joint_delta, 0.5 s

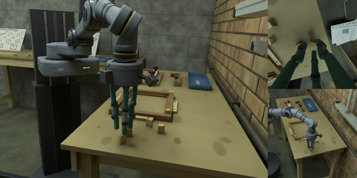R joints -24 28 61 45 -26 88 84, 705 35 918, 0 1 -100, 92 -39 0, 33. Torso joints 759. Base. Camera 1198 -239 1208, -81 50 -29, 52 86 4

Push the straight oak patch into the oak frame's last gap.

R484519510512509468511500 B500500500
